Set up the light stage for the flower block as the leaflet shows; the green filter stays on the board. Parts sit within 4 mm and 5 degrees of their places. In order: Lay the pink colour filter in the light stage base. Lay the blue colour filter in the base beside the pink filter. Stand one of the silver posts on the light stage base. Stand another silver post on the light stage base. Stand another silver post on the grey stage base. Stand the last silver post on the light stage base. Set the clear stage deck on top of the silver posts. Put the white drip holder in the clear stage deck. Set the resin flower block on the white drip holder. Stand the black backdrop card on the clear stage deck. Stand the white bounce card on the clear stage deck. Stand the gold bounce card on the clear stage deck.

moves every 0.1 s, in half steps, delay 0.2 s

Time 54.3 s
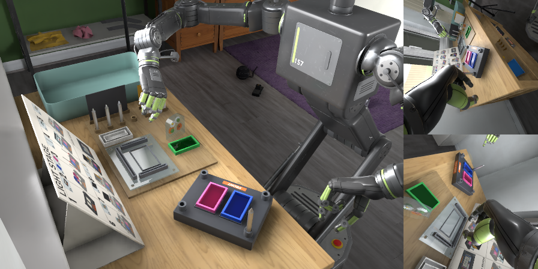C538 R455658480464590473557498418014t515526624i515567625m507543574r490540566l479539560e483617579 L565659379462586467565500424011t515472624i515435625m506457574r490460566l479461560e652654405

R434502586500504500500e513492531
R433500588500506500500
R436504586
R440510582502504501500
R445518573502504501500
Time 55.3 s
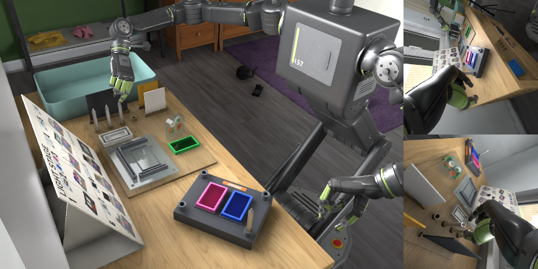C538 R426666515463589475551498414014t515526624i515567625m507543574r490540566l479539560e488619590 L565659379462586467565500424011t515472624i515435625m506457574r490460566l479461560e652654405

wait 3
R503498499
hold
R503498499
hold
hold
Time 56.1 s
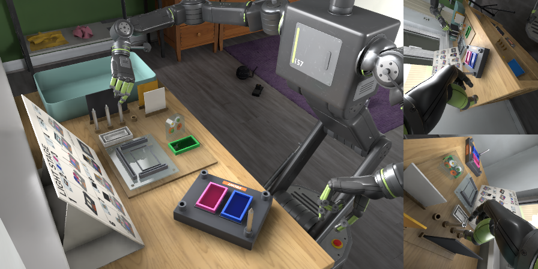C538 R427666515463589475551498414014t515526624i515567625m507543574r490540566l479539560e488619590 L565659379462586467565500424011t515472624i515435625m506457574r490460566l479461560e652654405

R503510499i500499500
R501524496502498501500t500504499i500495499m500500499l500500499
R501532496t500504500i500495500m499500500l500501500
R503528499i500496500l500501500
R502516501t500502501i500497501m500500501l500500501
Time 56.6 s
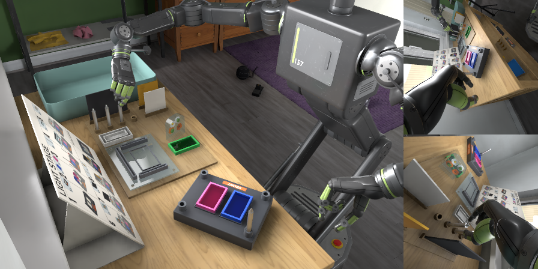C538 R427670514463590476552499415011t515528624i515564625m507543573r490540566l479539559e488620589 L565659379462586467565500424011t515472624i515435625m506457574r490460566l479461560e652654405

Rt500503500i500495500e498492499
Rt500504500i500494500
Rt500505500i501494500
Ri501494500
Rt500502499i501496498
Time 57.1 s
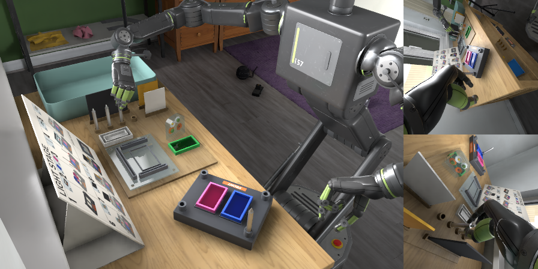C538 R427673514463590476552499415003t515533624i516558626m506543574r490540566l479539560e488620589 L565659379462586467565500424011t515472624i515435625m506457574r490460566l479461560e652654405

Rt501506498i501492497m500500498r500500499l500500498
R502498501t501511496i501490495m500500497r500500497l501500497
Rt501512496m500500497
Rt501512496i502489496m500500497r500500497l501501497
Rm500500497r500500497
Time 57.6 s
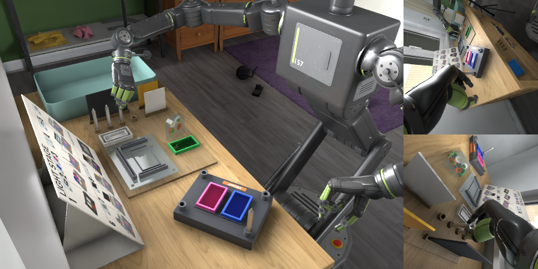C538 R427673514463590476552499415001t515533624i516556625m506544572r490540564l479539558e488620589 L565659379462586467565500424011t515472624i515435625m506457574r490460566l479461560e652654405

Rm500500497r500500497l500500498
Rm500500497r500500497l500500498
hold
Rt502511497m500500497r500501497l500501498
R502494501
R502476501m500500497l500501498
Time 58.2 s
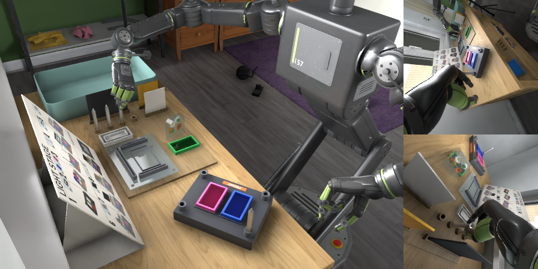C538 R427673514463590476552499415001t515534624i516556625m507544567r491540559l479540553e488620589 L565659379462586467565500424011t515472624i515435625m506457574r490460566l479461560e652654405

R503454497
R514440482m500501498r499501499
R524440460500498500500
R538458436500496500500
R548476416500494500500r500502499l500501499
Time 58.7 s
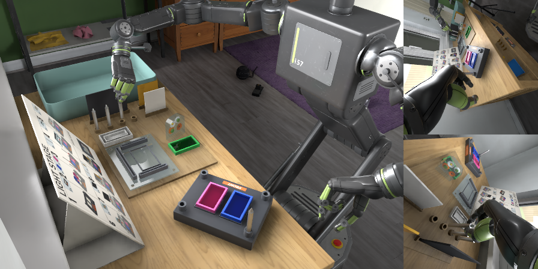C538 R428664512463590476552499415001t515534624i516556625m507544563r490541557l478541552e488618589 L565659379462586467565500424011t515472624i515435625m506457574r490460566l479461560e652654405

R553488409500494500500
R552488407500494500500e483496461
R552490411500494500500e484494459
R553488409498494499500e482496452
R553490409498494499500
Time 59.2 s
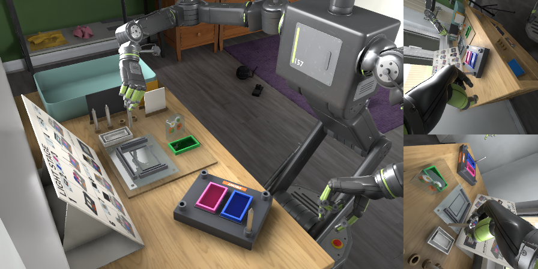C538 R441659489464590474557499417002t515534624i516556625m507545563r490543556l478542551e484617582 L565659379462586467565500424011t515472624i515435625m506457574r490460566l479461560e652654405

R552490411499494502500
R552488411499494502500
R552488411498494499500
R552488411498494499500e490492432
R552488411500494500500e493490424
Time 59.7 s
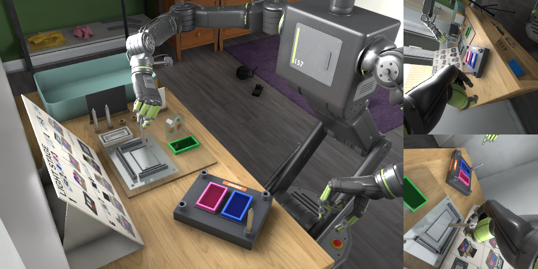C538 R457656461466590472562499421002t515534624i516556625m507545563r490543556l478542551e479617563 L565659379462586467565500424011t515472624i515435625m506457574r490460566l479461560e652654405

R552490413500494500500e497488421
R552490411497494501500
R552490411497494501500
R552486411500494500500
R552488413500494500500
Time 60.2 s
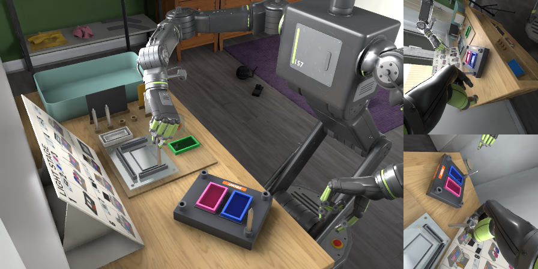C538 R469655439468590470565498424002t515534624i516556625m507545563r490543556l478542551e478615546 L565659379462586467565500424011t515472624i515435625m506457574r490460566l479461560e652655405

R551490415497494501500e522492416
R546500421497494501500e526496422
R540510432e528502429
R525524463500498500500
R511528489
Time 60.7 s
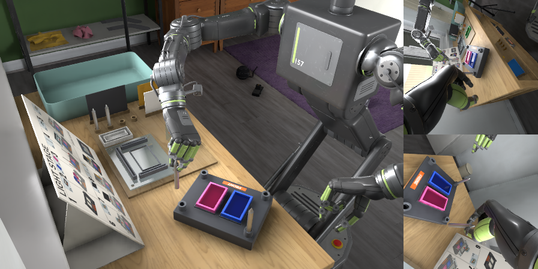C538 R483654416469590468570498428002t515534624i516556625m507545563r490543556l478542551e484613523 L565659379462586467565500424011t515472624i515435625m506457574r490460566l479461560e652654405

R499520502
R499506504
hold
hold
hold
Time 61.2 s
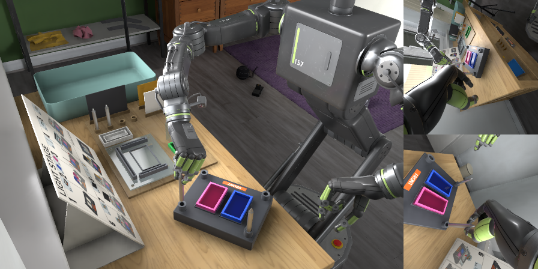C538 R485659412470590468570498429002t515534624i516556625m507545563r490543556l478542551e486616517 L565659379462586467565500424011t515472624i515435625m506457574r490460566l479461560e652654405

hold
R498498506
hold
hold
hold
R504502501498500499500
